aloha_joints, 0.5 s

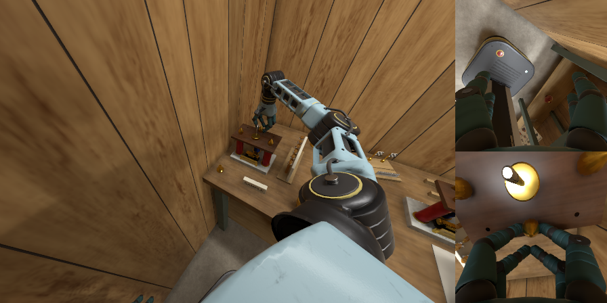R joints 52 72 -38 63 -107 99 159, 451 -595 932, 0 0 -100, 99 11 0, 19, tips 18 -18 131, 19 18 131, -19 5 128, -19 -8 128. L joints -42 12 0 132 -150 81 -40, 239 171 709, 11 -37 -92, 67 -65 34, 112, tips 19 66 131, 19 -66 131, -19 -66 131, -19 66 131. Torso joints 672. Base. Head -42 45. Camera 112 -56 1375, 53 -47 -71, -67 -74 0
[-0.727, 0.204, 0.000, 2.308, -2.620, 1.409, -0.699, 1.00, 0.019, 0.066, 0.131, 0.019, -0.066, 0.131, -0.019, -0.066, 0.131, -0.019, 0.066, 0.131, 0.913, 1.249, -0.658, 1.104, -1.871, 1.725, 2.776, 0.17, 0.018, -0.018, 0.131, 0.019, 0.018, 0.131, -0.019, 0.005, 0.128, -0.019, -0.008, 0.128, 0.672, 0.000, 0.000, 0.000, -0.731, 0.784]

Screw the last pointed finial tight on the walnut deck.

[-0.727, 0.204, 0.000, 2.308, -2.620, 1.409, -0.699, 1.00, 0.019, 0.066, 0.131, 0.019, -0.066, 0.131, -0.019, -0.066, 0.131, -0.019, 0.066, 0.131, 0.980, 1.204, -0.704, 1.057, -1.897, 1.736, 2.124, 0.30, 0.018, -0.026, 0.131, 0.019, 0.026, 0.131, -0.019, 0.020, 0.130, -0.019, -0.020, 0.131, 0.672, 0.000, 0.000, 0.000, -0.732, 0.783]
